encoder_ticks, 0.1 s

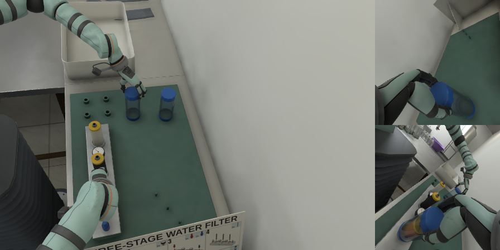R joints 61 76 -61 113 130 -64 -26, 405 -195 205, 0 0 -100, 9 100 0, 50, tips 13 7 105, 17 71 105, 4 70 105. L joints 67 61 -71 95 86 -51 32, 545 187 149, -1 0 -100, -82 57 1, 50, tips 12 -8 105, 18 -71 105, 3 -72 105. Torso joints 339. Base. Camera 462 -525 985, 25 53 -81, 96 -24 14
2741,2912,1355,3334,3522,1314,1747,50,13,7,105,17,71,105,4,70,105,2806,2737,1241,3125,3025,1464,2414,50,12,-8,105,18,-71,105,3,-72,105,339,0,0,2048

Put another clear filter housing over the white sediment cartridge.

2735,2912,1355,3333,3519,1318,1741,35,14,31,102,18,57,104,3,61,104,2805,2737,1241,3125,3024,1465,2414,36,14,-31,101,17,-56,103,4,-63,104,339,0,0,2048
